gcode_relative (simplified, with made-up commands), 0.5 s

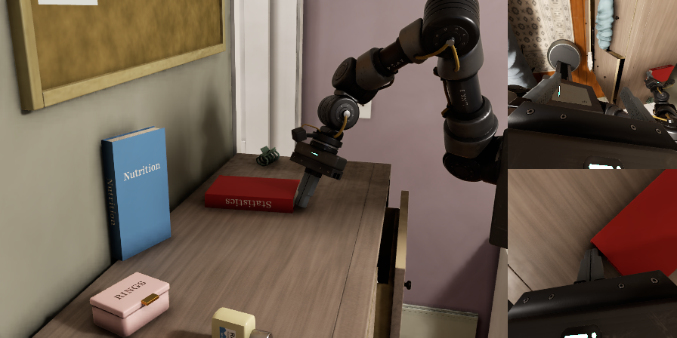R 417 -486 22, 40 -14 -90, 0 -99 15, 0. L 366 70 349, 3 -27 -96, 21 -94 27, 110. Camera 1321 199 458, -70 -64 -31, -67 74 -1

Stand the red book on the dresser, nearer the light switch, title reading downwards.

T1 G91 G1 X11.4 Y-2.3 Z-0.9 A-0.3 B0.2 C-1.1 S5.0
T2 G91 G1 X0.1 Y0.0 Z0.0
